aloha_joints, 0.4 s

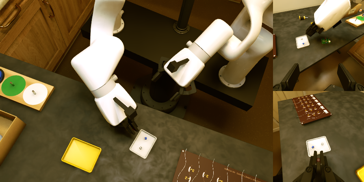R joints 60 18 -32 110 75 38 -95, 569 61 971, 23 71 -67, 95 -31 0, 7. L joints 17 -34 30 172 23 -15 1, 400 100 989, 76 -34 -56, -41 -91 -1, 89. Camera 777 177 1712, -40 -19 -90, -47 88 2
[0.299, -0.596, 0.521, 3.000, 0.402, -0.255, 0.014, 1.00, 1.055, 0.310, -0.556, 1.916, 1.312, 0.668, -1.657, 0.08]

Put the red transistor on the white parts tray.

[0.442, -0.897, 0.354, 3.090, 0.382, -0.004, -0.047, 1.00, 1.193, 0.372, -0.575, 1.903, 1.410, 0.416, -1.503, 0.00]
